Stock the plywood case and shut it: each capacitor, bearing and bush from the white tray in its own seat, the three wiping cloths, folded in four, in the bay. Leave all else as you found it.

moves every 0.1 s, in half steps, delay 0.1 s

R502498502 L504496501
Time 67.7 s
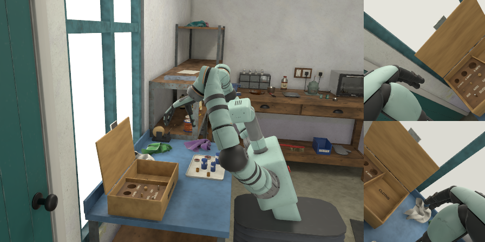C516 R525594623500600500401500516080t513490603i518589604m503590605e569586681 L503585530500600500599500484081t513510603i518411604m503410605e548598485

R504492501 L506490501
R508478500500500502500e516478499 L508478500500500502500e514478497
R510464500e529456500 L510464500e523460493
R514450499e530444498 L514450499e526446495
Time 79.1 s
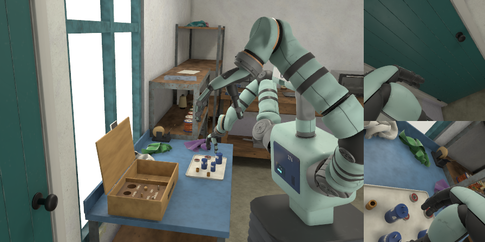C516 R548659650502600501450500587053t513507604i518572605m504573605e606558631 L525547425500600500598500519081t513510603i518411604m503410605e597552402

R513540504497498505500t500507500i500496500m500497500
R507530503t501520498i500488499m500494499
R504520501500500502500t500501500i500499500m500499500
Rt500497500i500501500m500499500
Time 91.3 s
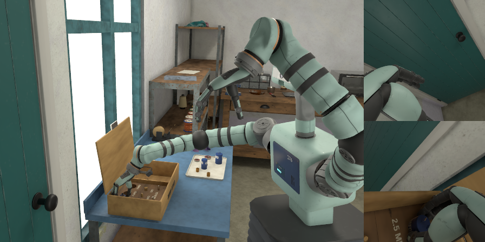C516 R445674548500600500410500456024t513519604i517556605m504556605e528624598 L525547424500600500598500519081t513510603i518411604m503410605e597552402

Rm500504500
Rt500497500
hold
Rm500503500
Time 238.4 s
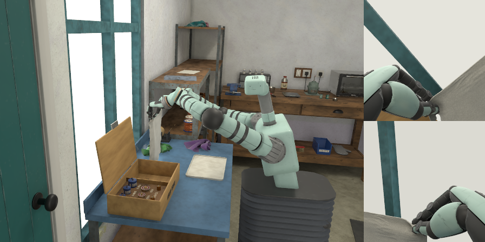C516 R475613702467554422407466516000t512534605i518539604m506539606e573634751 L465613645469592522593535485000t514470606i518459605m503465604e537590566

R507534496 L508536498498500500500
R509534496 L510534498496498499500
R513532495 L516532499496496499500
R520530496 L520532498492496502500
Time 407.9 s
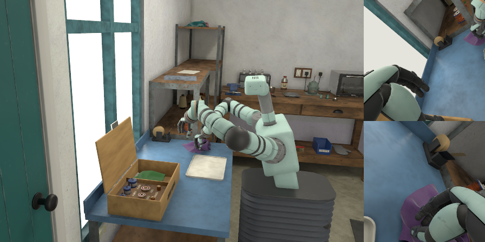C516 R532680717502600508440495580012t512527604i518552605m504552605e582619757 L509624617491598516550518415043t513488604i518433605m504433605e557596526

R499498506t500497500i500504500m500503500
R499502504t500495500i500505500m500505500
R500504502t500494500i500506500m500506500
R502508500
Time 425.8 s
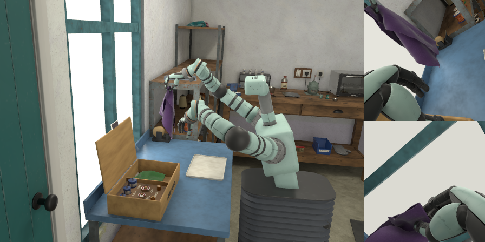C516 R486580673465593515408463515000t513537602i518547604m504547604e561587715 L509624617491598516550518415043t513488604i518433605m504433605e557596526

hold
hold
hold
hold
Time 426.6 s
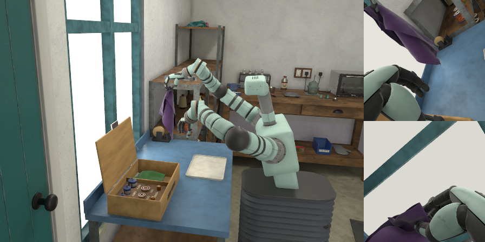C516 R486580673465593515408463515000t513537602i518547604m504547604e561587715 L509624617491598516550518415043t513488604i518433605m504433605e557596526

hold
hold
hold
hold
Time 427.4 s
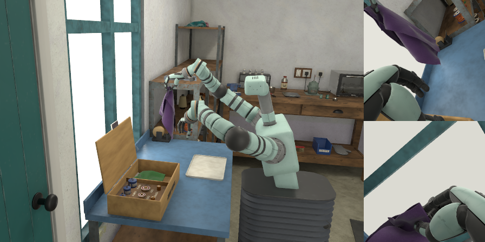C516 R486580673465593515408463515000t513537602i518547604m504547604e561587715 L509624617491598516550518415043t513488604i518433605m504433605e557596526

hold
hold
hold
hold
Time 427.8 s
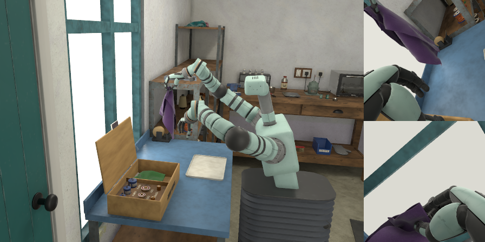C516 R486580673465593515408463515000t513537602i518547604m504547604e561587715 L509624617491598516550518415043t513488604i518433605m504433605e557596526

hold
hold
hold
hold
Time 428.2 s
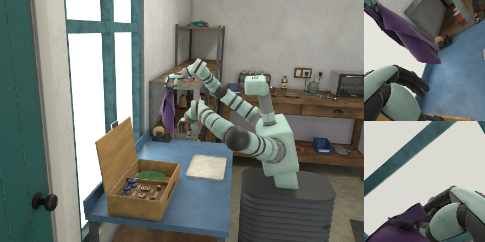C516 R486580673465593515408463515000t513537602i518547604m504547604e561587715 L509624617491598516550518415043t513488604i518433605m504433605e557596526

hold
hold
hold
hold
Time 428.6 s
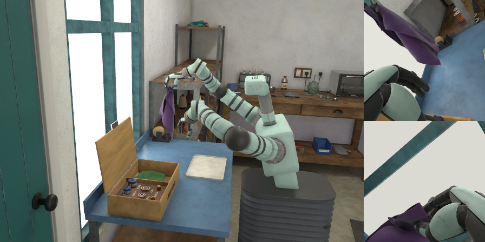C516 R486580673465593515408463515000t513537602i518547604m504547604e561587715 L509624617491598516550518415043t513488604i518433605m504433605e557596526

hold
hold
hold
hold
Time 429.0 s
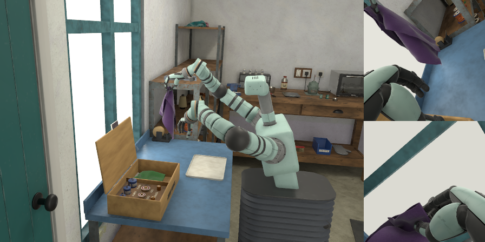C516 R486580673465593515408463515000t513537602i518547604m504547604e561587715 L509624617491598516550518415043t513488604i518433605m504433605e557596526

hold
hold
hold
hold
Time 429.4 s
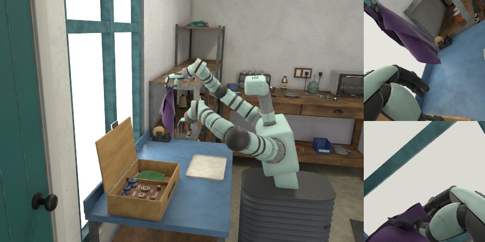C516 R486580673465593515408463515000t513537602i518547604m504547604e561587715 L509624617491598516550518415043t513488604i518433605m504433605e557596526

hold
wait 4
L499498506503498495500
L494500511506494491500
L489504516511490486500
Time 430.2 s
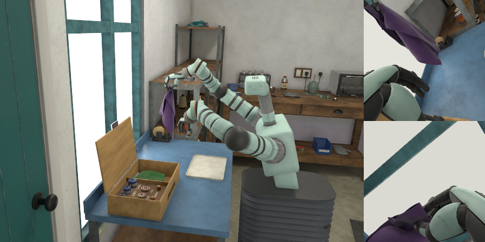C516 R486580673465593515408463515000t513537602i518547604m504547604e561587715 L508624618494598518552519417043t513488604i518433605m504433605e556596526

L487506519515490481500
L485506519514488479500
L485506519514488479500
L488508521514488479500
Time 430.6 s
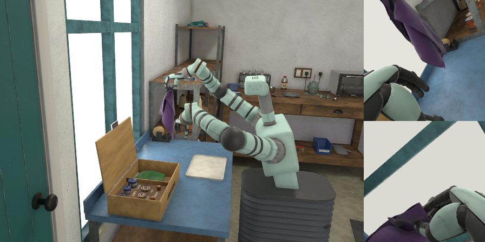C516 R486580673465593515408463515000t513537602i518547604m504547604e561587715 L505626622507595529562518424043t513488604i518433605m504433605e553597529

L486508521515488481500
L486506521515488481500
L487506519515488481500
L485506519515488481500
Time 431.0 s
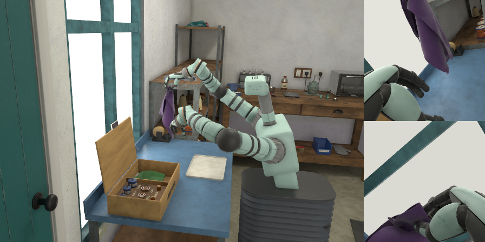C516 R486580673465593515408463515000t513537602i518547604m504547604e561587715 L501628627518590540571516432043t513488604i518433605m504433605e549599531

L486506521514488479500i500501500m500501500
L488506521514488479500
L488508521515488481500
L487508519515488481500
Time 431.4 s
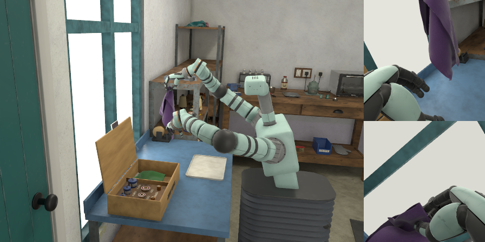C516 R486580673465593515408463515000t513537602i518547604m504547604e561587715 L498630632528581552579511440043t513488604i518433605m504433605e546602534

L488506521517488480500t500499500
L486508521517488480500
L488508521514488479500
L487508519514488479500
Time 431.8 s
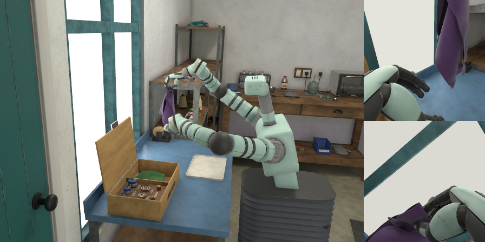C516 R486580673465593515408463515000t513537602i518547604m504547604e561587715 L495632636535569563585504448042t513488605i518434605m504434605e543605536

L488508521515488481500t500499500i500501500e485514515
L488508521515488481500e487512515
L488506521515488481500e483524516
L490508520514488479500e482532514
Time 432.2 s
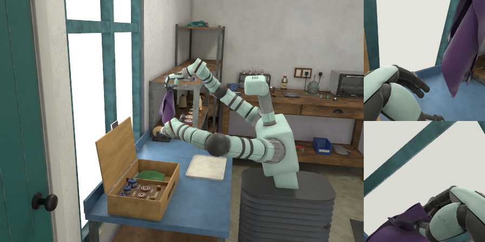C516 R486580673465593515408463515000t513537602i518547604m504547604e561587715 L491634641539556574590496456041t513487605i518434605m504434605e540608539

L487508519514488479500m500501500e482536514
L488508521515488481500
L490508520515488481500
L490508520514488479500e485536515
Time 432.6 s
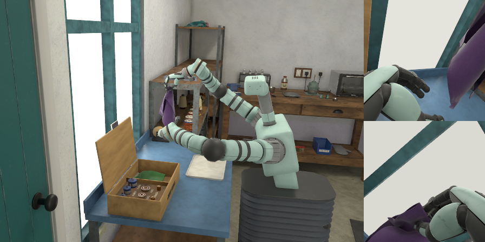C516 R486580673465593515408463515000t513537602i518547604m504547604e561587715 L488636646539541582592486463040t513487605i518434605m504434605e537614541

L490508520514488479500e487532515
L489508518513490483500e487530517
L491506516511492486500e489530514
L496504513510492488500e490524512
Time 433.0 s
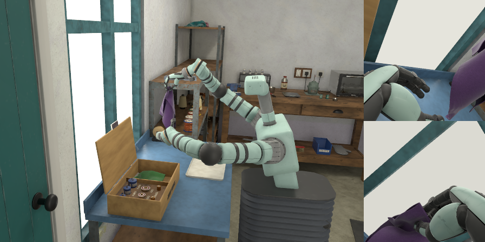C516 R486580673465593515408463515000t513537602i518547604m504547604e561587715 L485638650538527589592477468040t513487605i518434605m504434605e535620544

L498502509506494491500
hold
hold
hold
hold
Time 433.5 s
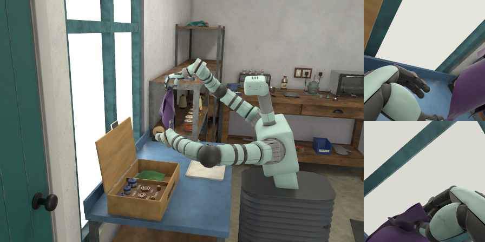C516 R486580673465593515408463515000t513537602i518547604m504547604e561587715 L485638651536523590592474470040t513487605i518434605m504434605e535621544

L508498511
L512502520
L518504529
L520506537
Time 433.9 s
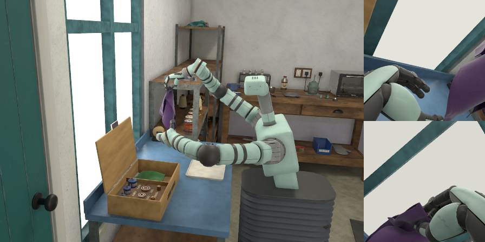C516 R486580673465593515408463515000t513537602i518547604m504547604e561587715 L486639654537523590592474469040t513487605i518434605m504434605e534620546

L520506539
L522508538
L522506538
L520506539
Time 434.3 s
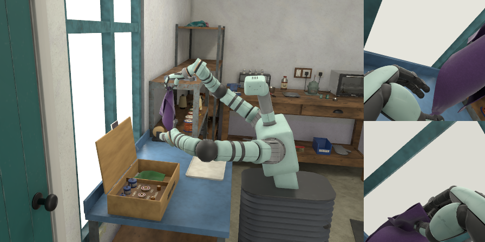C516 R486580673465593515408463515000t513537602i518547604m504547604e561587715 L490641663537523590592474469040t513487605i518434605m504434605e532617552

L516504527
L512502518
hold
hold
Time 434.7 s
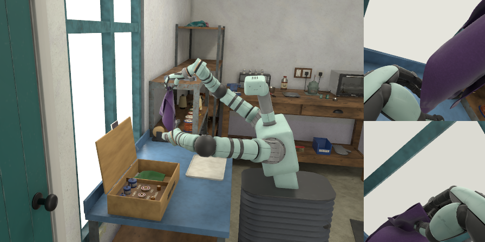C516 R486580673465593515408463515000t513537602i518547604m504547604e561587715 L492643667536523590592474470040t513487605i518434605m504434605e531615556

hold
L502498500510498498500t500498500i500501500
L504500499517494495500t500493499i500505499m500502499
L504500499523492491500t500495500i500505500m500505500
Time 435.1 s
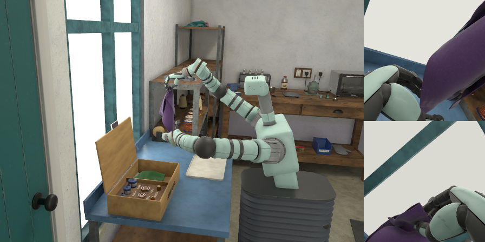C516 R486580673465593515408463515000t513537602i518547604m504547604e561587715 L492643667535516592592474470038t513485604i518436605m504435605e531618555

L504500501525494491500i500502500m500502500
L504500501523494493500t500491499i500505500m500503500
L504500499521494494500t499497500i500503500m500503500
L506500499517496495500t499497500i500504500m500504500
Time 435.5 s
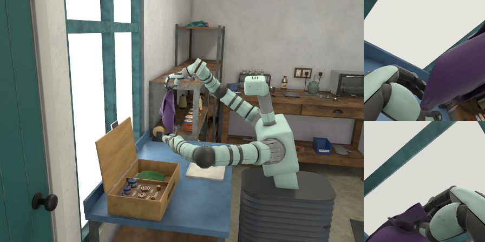C516 R486580673465593515408463515000t513537602i518547604m504547604e561587715 L492643667531498595592474470025t513478604i518441605m504439605e531629553

L506500499511496496500t500499500i500503500m500504500
Lt500499500m500504500
Lt500496499i500502500m500501500
Lt500500501m500501500
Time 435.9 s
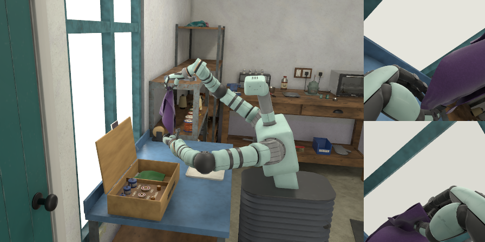C516 R486580673465593515408463515000t513537602i518547604m504547604e561587715 L492643667529493595592474470020t513476604i518444605m504443605e531632552

Lt500497500i500503500m500504500
Li500504500
Lt500496500m500504500
Lt500496500i500504500m500504500
Li500504500m500504500
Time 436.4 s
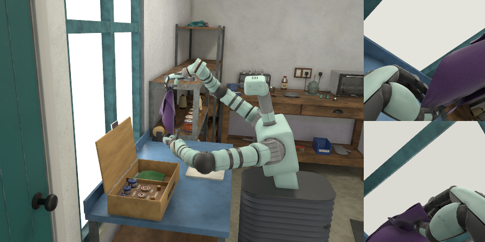C516 R486580673465593515408463515000t513537602i518547604m504547604e561587715 L492643667529493595592474470014t513474604i518448605m504447605e531632552

Lt500496500i500504500m500504500
Lt500496500i500504500m500504500
Lt500496500i500504500m500504500
Lt500496500i500504500m500505500
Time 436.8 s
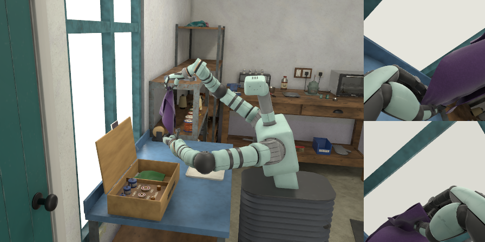C516 R486580673465593515408463515000t513537602i518547604m504547604e561587715 L492643667529493595592474470005t513469604i518452605m504452605e531632552

Lt500496500i500505500m500505500
Lt500496500i500505500m500505500
Lt500495500i500505499m500505500
Lt500494500i500506498m500505500
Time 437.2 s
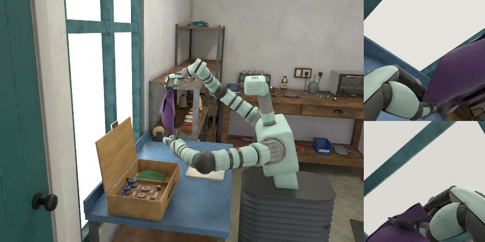C516 R486580673465593515408463515000t513537602i518547604m504547604e561587715 L492643667529493595592474470000t513467605i518456606m504457606e531632552

Li499503499m500502499
Lt501487496i498509497m500504498
Lt502479491i498514494m501507496
Lt503474489i498518492m501510495
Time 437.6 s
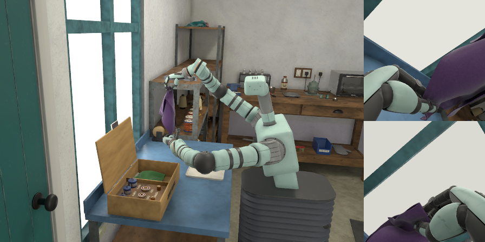C516 R486580673465593515408463515000t513537602i518547604m504547604e561587715 L492643667529493595592474470000t512466606i518457606m503458606e531632552

hold
hold
hold
hold
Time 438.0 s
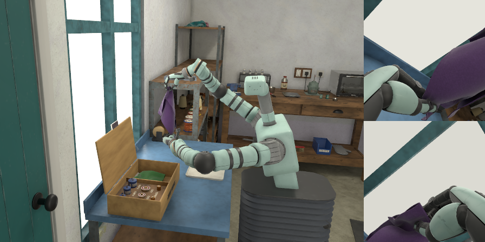C516 R486580673465593515408463515000t513537602i518547604m504547604e561587715 L492643667529493595592474470000t513467606i518458605m506458607e531632552

hold
L505496503
hold
hold
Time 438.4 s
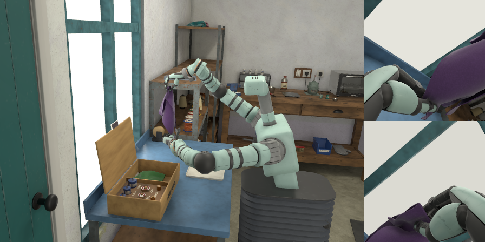C516 R486580673465593515408463515000t513537602i518547604m504547604e561587715 L492643667529493595592474470000t513467606i518458605m506458607e531632552

hold
hold
hold
hold
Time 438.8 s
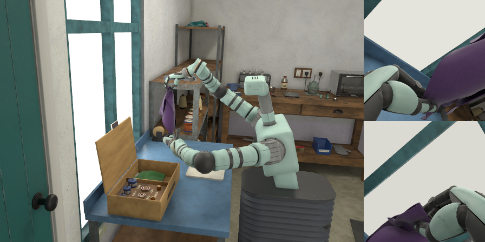C516 R486580673465593515408463515000t513537602i518547604m504547604e561587715 L492643667529493595592474470000t513467606i518458605m506458607e531632552

L504496501
hold
R505498503 L504494497498500502500
R506498509498498500500 L502490491495500505500
